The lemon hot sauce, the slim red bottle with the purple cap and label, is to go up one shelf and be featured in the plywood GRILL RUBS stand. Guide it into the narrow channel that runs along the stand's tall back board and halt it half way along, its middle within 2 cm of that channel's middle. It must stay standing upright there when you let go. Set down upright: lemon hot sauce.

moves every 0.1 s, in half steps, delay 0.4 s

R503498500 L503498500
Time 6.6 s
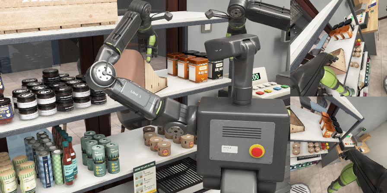C518 R586570598500600500523500597096t515488623i521606624m504606625r487607622l472604602e650547554 L506571603500600500477500403096t515512623i521394624m504394625r487393622l472396602e462573539

hold
Li501500500r500511501l500502501
R503500500 Li502500500m501500500r500542494l502524507
Li502500500m502500500r502563467l506554496
Lr503551448l507561468
Ll505539455
Ll501512464
Ll500500486
Lr500499495l501500495
Ll501499497e494506513
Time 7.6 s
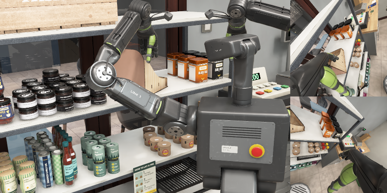C518 R586570598500600500523500597096t515488623i521606624m504606625r487607622l472604602e650547554 L506571603500600500477500403096t515512623i523395624m506394625r489457591l477450598e462573539

Lr500500498l501500498e486514531
Lr500500499l500499499e484520542
Ll500499499e486520546
Le489518543
Le490518542
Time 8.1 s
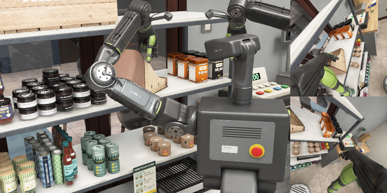C518 R586570598500600500523500597096t515488623i521606624m504606625r487607622l472604602e650547554 L506571603500600500477500403096t515512623i523394624m506394625r490460567l479462561e462573540

Le493516542
hold
hold
hold
L521518500497508503500t500494501i500509501m500507500
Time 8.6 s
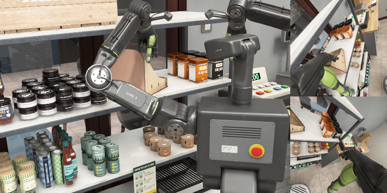C518 R586570598500600500523500597096t515488623i521606624m504606625r487607622l472604602e650547554 L506571603500600500477500403096t515512623i523394624m506394625r490460566l479461560e458578551

L540538503495516506500t500488501i500514501m500512500e500502503
L556558506491524508500t500492501i501507501m500512500
L567570508488530511500t500494500i501504500m500505500
L567580511489532512500t500498500i500501500
L567584511491536511500t500488501i499507500m500504500r500500498l500500499
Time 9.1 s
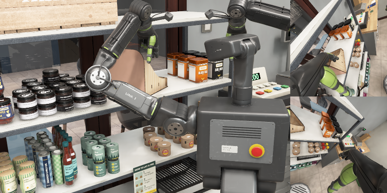C518 R586570598500600500523500597096t515488623i521606624m504606625r487607622l472604602e650547554 L507572603499600499475499403096t515511623i523397625m506395625r490460566l479461560e458579554

L562586511491536508500t500497500i500501500m500502500r499500500l500501500
L553588512492536506500t500487500i500505500m500507499r500500499l500500499
L543590514495538506500t500503500i500498500m501500500r500500501l500500501
L534592513497538503500t500504500
L514598512500538497500
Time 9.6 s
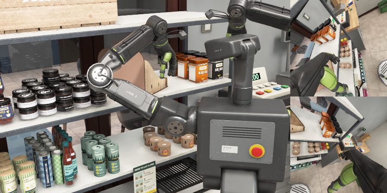C518 R586570598500600500523500597096t515488623i521606624m504606625r487607622l472604602e650547554 L523592605488599492451486414076t515499625i523408626m506406625r490460566l479461559e459579559

L493598508504534490500m500499500e459616528
L469582496505526483500
L454562486506516478500
L447550478507512477500e492710488
L443546471507508477500e518704470
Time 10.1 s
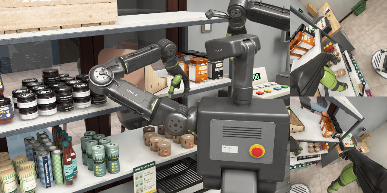C518 R586570598500600500523500597096t515488623i521606624m504606625r487607622l472604602e650547554 L532617609480598492425480437073t515497625i523408626m507409625r490460566l479461560e457586568

L435546465506504478500e535682445
L426550460511500481500e545656415
L419560459517498483500e555632386
L417568465520494489500e562602365
L419574474525488495500e569572361
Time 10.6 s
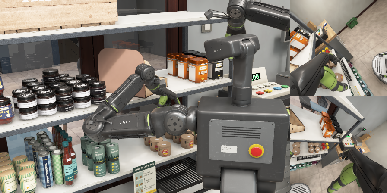C518 R586570599500600500523500597096t515488623i521606624m504606625r487607622l472604602e650547554 L520636606500600500413500450074t515498625i523408626m507408625r490460566l479461560e452637566

L429578493527484505500e565544368
L439578515528480514500e566534401
L452576540527478518500
L464572559524476521500
L477568575519474524500
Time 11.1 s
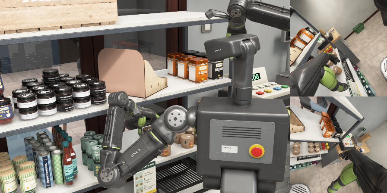C518 R586570598500600500523500597096t515488623i521606624m504606625r487607622l472604602e650547554 L500653598514597518417521449074t515498625i523408626m507408625r490460566l479461560e468670536

L485564588515474526500
L495554594513474527500
L500548598513474527500
L504536599513476530500e527532558
L505526597512478532500e527530569
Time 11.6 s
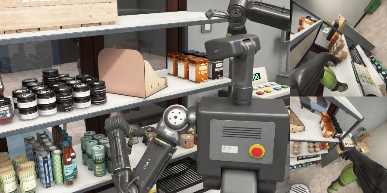C518 R586570598500600500523500597096t515488623i521606624m504606625r487607622l472604602e650547554 L487673610493591540425522437074t515498625i523408626m507408625r490460566l479461560e485680523

L508512594511480533500e526524573
L506496587511484533500e522518572
L504482583512488535500
L503472579514488536500
L503466582515488534500
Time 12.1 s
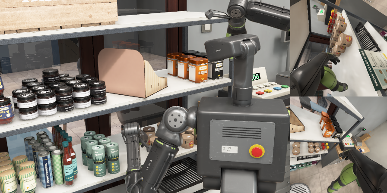C518 R586570598500600500523500597096t515488623i521606624m504606625r487607622l472604602e650547554 L485686636460581544437511423074t515498625i523408626m507408625r490460566l479461560e492688535

L503468585516486533500
L501472581515488529500
L502476574514490523500
L501480559513492519500
L501484541509496514500
